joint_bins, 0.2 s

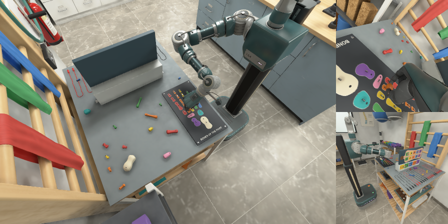R joints 75 30 -91 114 38 -96 86, 507 -26 847, -2 -16 -99, 100 -9 -1, 5, tips 15 32 124, 16 59 125, 6 45 63, -10 43 55, -22 42 50. Torso joints 637. Base. Camera 878 310 1692, -26 -41 -88, -82 58 -2

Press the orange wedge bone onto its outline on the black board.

126 127 126 126 125 128 128 0 128 128 128 128 128 128 128 128 128 128 128 128 128 128 128 128 128 128 128
